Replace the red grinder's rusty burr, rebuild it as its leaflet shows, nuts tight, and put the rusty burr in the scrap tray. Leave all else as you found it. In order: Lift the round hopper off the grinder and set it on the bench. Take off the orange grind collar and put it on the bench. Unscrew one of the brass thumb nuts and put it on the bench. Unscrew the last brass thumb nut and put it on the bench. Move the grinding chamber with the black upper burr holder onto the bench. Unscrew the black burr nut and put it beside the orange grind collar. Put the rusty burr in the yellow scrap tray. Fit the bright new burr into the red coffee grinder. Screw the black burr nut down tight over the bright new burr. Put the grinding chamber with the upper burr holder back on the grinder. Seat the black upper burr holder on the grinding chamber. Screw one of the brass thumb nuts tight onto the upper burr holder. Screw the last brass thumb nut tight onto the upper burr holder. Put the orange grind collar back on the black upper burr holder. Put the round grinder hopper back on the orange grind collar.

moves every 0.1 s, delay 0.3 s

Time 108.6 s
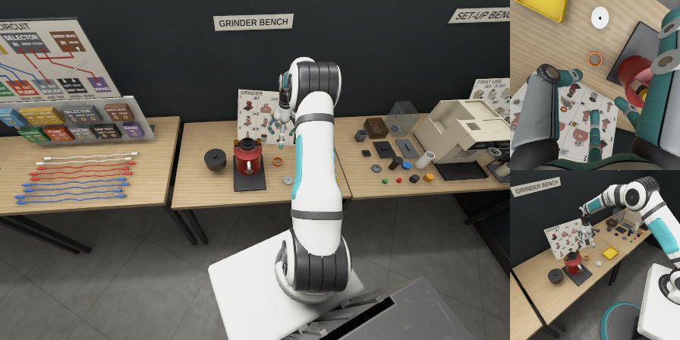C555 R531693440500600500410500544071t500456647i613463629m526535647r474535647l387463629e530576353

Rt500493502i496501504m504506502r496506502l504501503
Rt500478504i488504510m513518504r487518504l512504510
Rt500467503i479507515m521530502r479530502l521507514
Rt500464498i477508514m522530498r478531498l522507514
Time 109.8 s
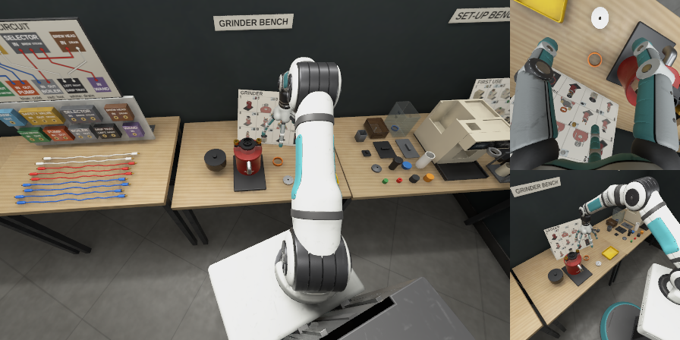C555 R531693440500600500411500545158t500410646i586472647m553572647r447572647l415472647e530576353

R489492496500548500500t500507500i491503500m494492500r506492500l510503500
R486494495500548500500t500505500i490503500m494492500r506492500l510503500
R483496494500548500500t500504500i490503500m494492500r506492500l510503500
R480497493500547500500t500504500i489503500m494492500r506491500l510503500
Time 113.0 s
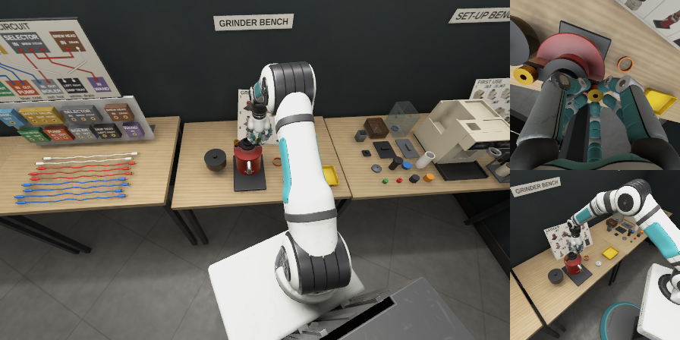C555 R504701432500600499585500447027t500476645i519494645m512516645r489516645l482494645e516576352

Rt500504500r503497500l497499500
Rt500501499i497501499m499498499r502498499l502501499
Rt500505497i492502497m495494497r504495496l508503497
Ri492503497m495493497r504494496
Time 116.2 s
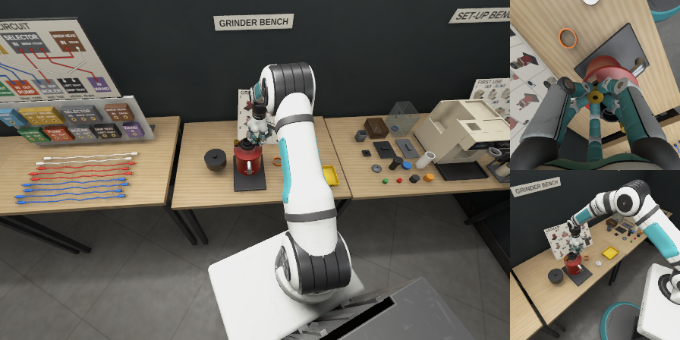C555 R504701432500600500401500488019t500482646i518494646m511515645r490513646l484495645e516577352

R501499498500448500500
R501499498500449500500
R501498498500464500500
R501498499500485500500
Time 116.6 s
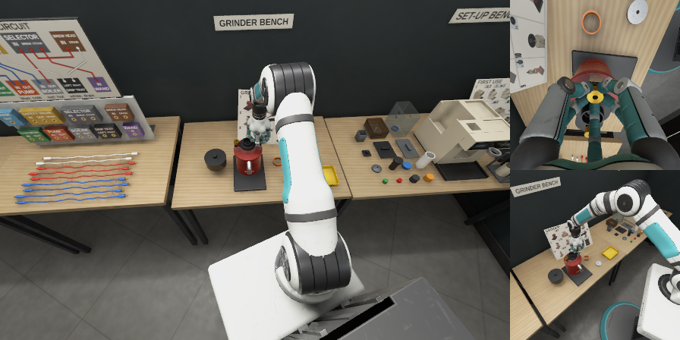C555 R504701432500600500438500422019t500482646i518494646m511515645r490513646l484495645e516577352

hold
Rt500511494i484503491r509486491l515507491
Rt500507497i490501495m497491495r505491495l509505495
R501498499500499500500t500503499i495501498m498496498r502496498l504502498
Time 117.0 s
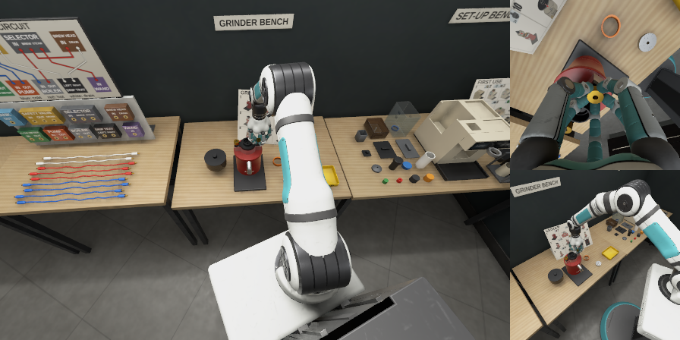C555 R504701432500600500475500403019t500482646i518494646m511515645r491513646l484495645e516577352

R501498499500498500500t500500499i500501500m499500500r500500499l501500500
R501496499500502500500t500500499i501500500m500501500r500500499l500500499
R501494499500508500500t500500499r500500499l500500499
R501493499500523500500t500500499m501500499r500500499l500500499
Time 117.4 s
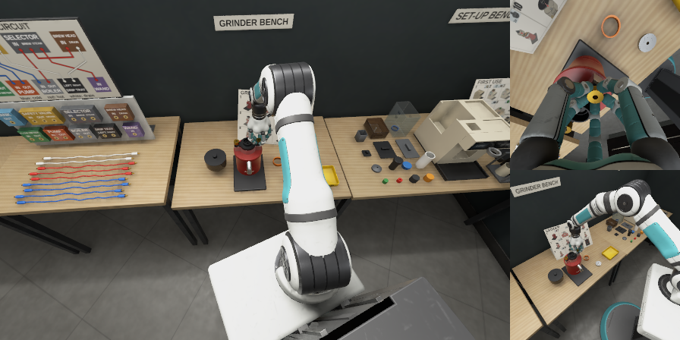C555 R504701432500600500476500403021t500481647i518494646m511515645r490514646l483494646e516577352

R501493499500540500500t500498500i501499500m501501500r499501500l498500500
R501494499500549500500t500496500i503499500m502503500r498503500l496499500
R501497499500551500500m502502500l497499500
R501499499500551500500i503499500m501502500r497504500l497499500
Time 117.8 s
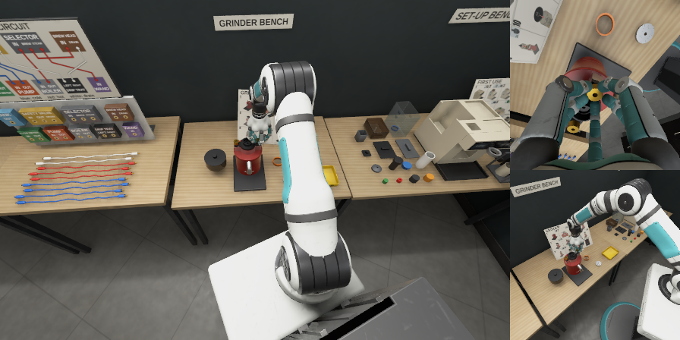C555 R504699432500600500453500412024t500479646i519494646m512516645r489516646l482494645e516576351

R500500499500551500500m501501501l497499501
R500499499500551500500t500499500i502500500m501502501
R500499499500551500500
R501499499500552500500r499501501
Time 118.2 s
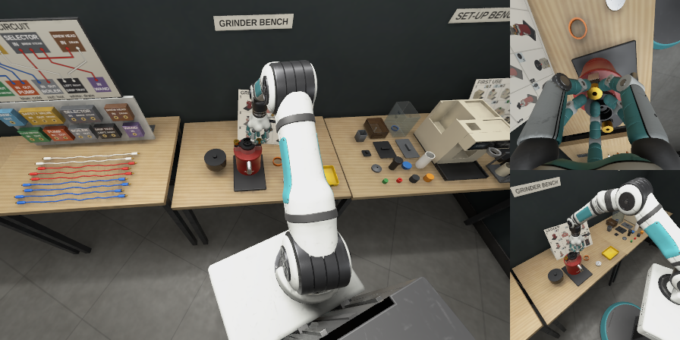C555 R504698432500600500405500469031t500476646i522492646m514519645r487519646l478493645e517575351

R501499499500552500500
R501499499500551500500t500500501
R500499499500551500500t500501501i499500501m500499501r501499500l501500501
R500499499500551500500t500502499i497501499m498497499r503496498l503501499
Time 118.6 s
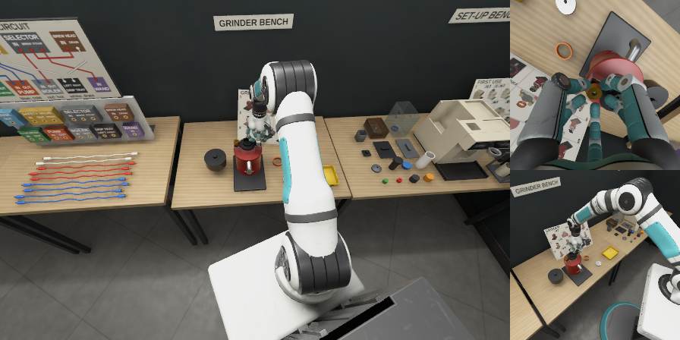C555 R504699432500600500411500545034t500475646i524493646m514520646r485520646l477492646e517575351

R501499499500551500500t500501500i500500501m500499500r501499500l500500501
R501499499500552500500i499500500l499500500
R501499499500552500500i500500501l499500501
R500499499500551500500
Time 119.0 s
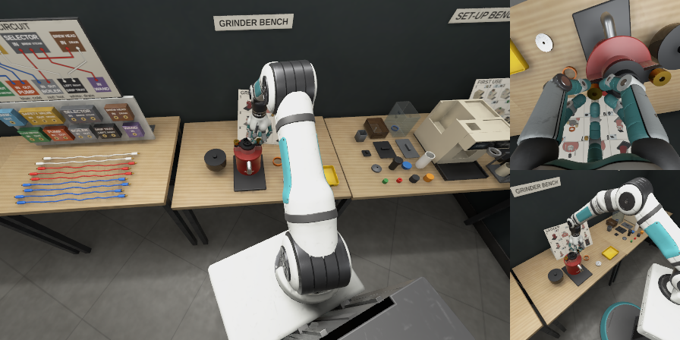C555 R504698432500600500467500594031t500476646i523493646m514519646r486519646l478493646e516575351

R500499499500551500500
R501499499500551500500
R501499499500551500500
R501499499500551500500
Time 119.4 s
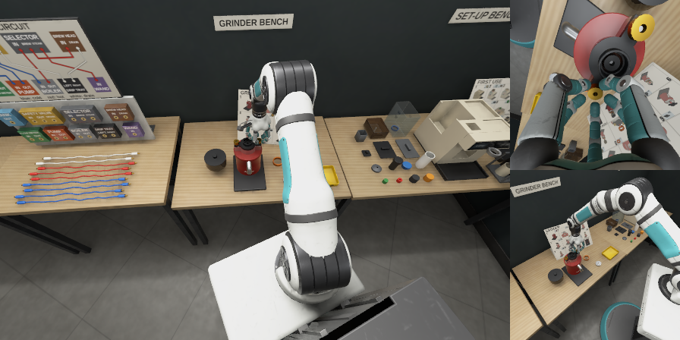C555 R504698432500600500543500590032t500476647i523493647m514519646r486519647l477493647e516575351

R500499499501552500500
R500499499501552500500
R501501499500551500500
R501505500500551500500
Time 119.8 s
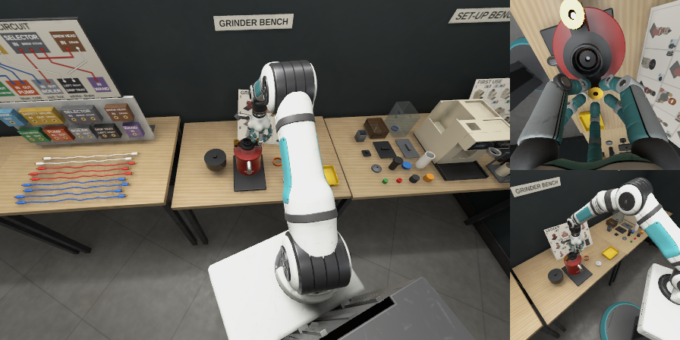C555 R504699432500600500594500535032t500476647i523493647m514519646r486519647l477493647e516575351

R501506500500543500500
R500504499500525500500
R500502499501510500500t500504500i496501500m498498501r502497500l504501500
R500501499501501500500t500505500i494502500m497497501r503496500l506502500
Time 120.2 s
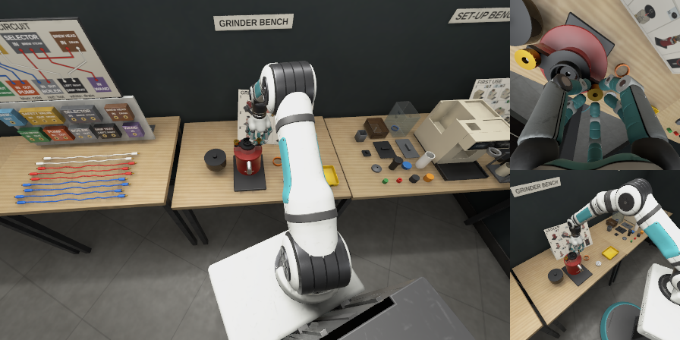C555 R504700432500600500592500460032t500476647i523493647m514519646r486519647l477493647e516576352

R501499499500495500500t500506500i494502500m497496500r503495500l506502500
R501499499500491500500t500505499i494502499m496495499r503495499l506502499
R501499499500482500500t500502499i496501498m498497498r502497498l503501498
R501499498500466500500t500505497i491502495m496494496r505494496l508502496
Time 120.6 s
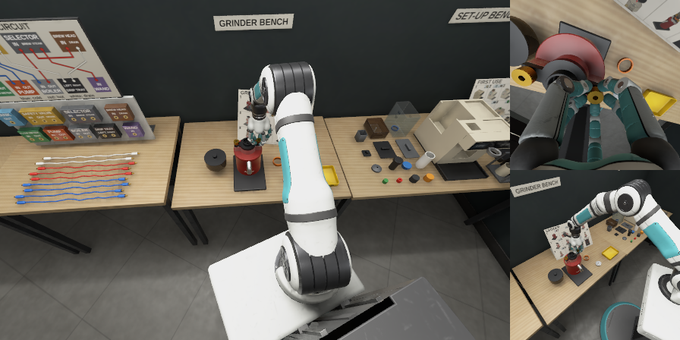C555 R504701432500600500586500448026t500480647i519494647m513517647r488517647l481494647e516576352

R501499499500453500500t500508495i487504492m493490493r508490493l512504493
R500499499500449500500t500510494i485504491m493489493r509489492l513505492
R500498499500449500500t500510495i484504491m492488493r510488492l514505492
R501498499500449500500
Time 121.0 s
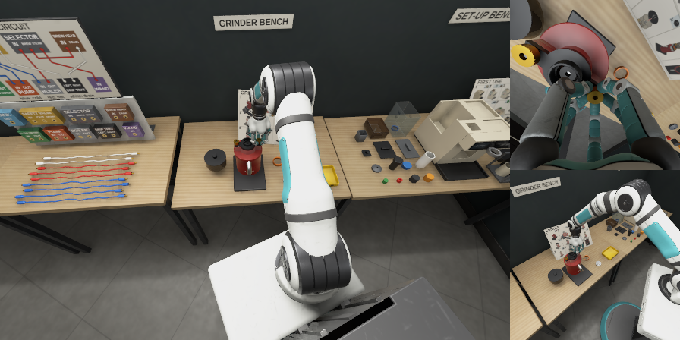C555 R504701432500600500599500484022t500481647i517495647m511515646r488515647l483494647e516576352

R501498499500448500500
R500498499500448500500t500510495m493488493
R500498499500449500500
R500498499500449500500
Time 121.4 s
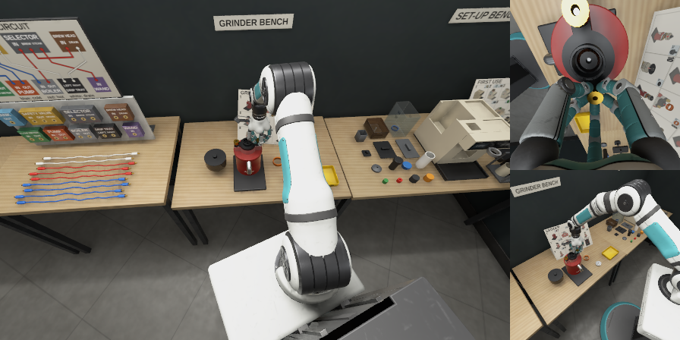C555 R504701432500600500582500558020t500482646i517494647m510515646r489515646l484495646e516576352

R500498499500448500500t500509495i486504492m494489493r509489492l513505492
R501498499500448500500t500507496i489502494m496491495r508492494l510504494
R500498499500448500500
R500498499500448500500t500508496i487503493m495490494r509490493l512504493
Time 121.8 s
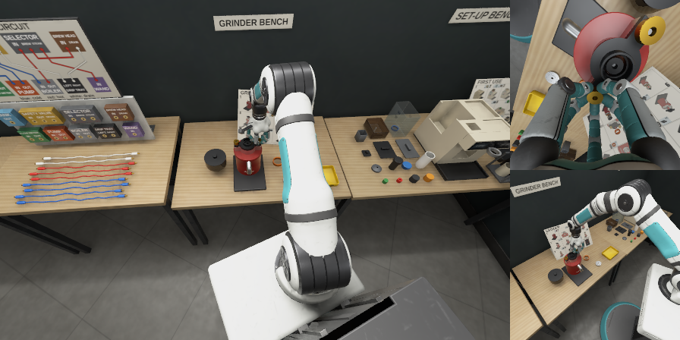C555 R504701432500600500518500598021t500482646i516496646m510515646r488515646l484494646e516576352

R500498499500448500500t500509495i486504492m494489493r510489492l513505492
R500498499500449500500t500510495m493488493r510488492l514505492
R500498499500449500500
R500498499500448500500
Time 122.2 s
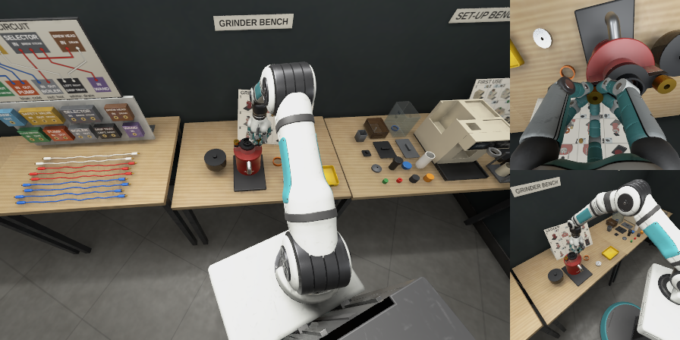C555 R504701432499600500443500582021t500482646i517494647m510515646r489515646l483495646e516576352

R500498498500448500500i485505492m494489493
R500498498501449500500
R500498498501449500500
R500498499500448500500
